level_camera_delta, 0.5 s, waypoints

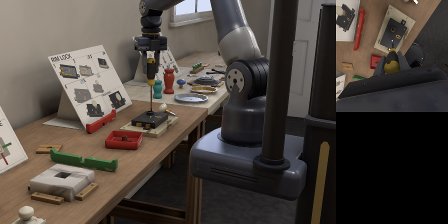R -58 278 1546, 0 100 0, 92 0 40, 33. Base. Camera 1266, 1 27 96, 100 -2 0

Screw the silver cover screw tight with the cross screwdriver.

R497510510501500500467
